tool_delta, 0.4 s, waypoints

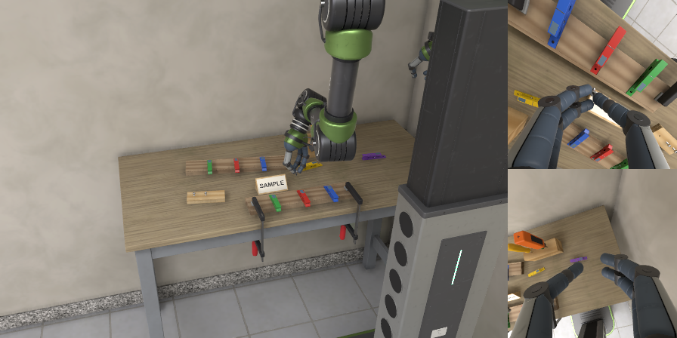R 572 677 1676, -8 87 49, 100 6 6, 25, tips 0 -22 145, 12 20 146, -12 21 146. L 133 934 1481, 2 100 2, -75 3 -67, 0, tips 0 9 145, 12 -9 147, -12 -4 145. Base. Camera 1038, 0 53 85, 100 1 0

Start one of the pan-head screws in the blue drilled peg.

R500500500500500500501t500500500i500499500m500500500 L560420531501500511500t500496498i500506498m500500500 B500500500
